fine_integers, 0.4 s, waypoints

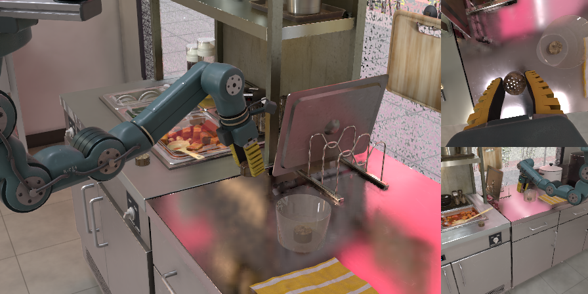R 376 418 141, 20 23 -95, 72 -69 -1, 40. Base. Camera 621 -762 753, -24 88 -42, 97 25 -1
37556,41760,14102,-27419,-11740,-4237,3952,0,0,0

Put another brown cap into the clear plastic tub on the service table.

49473,36265,12610,-28641,-9296,-4504,3074,-18,20,1
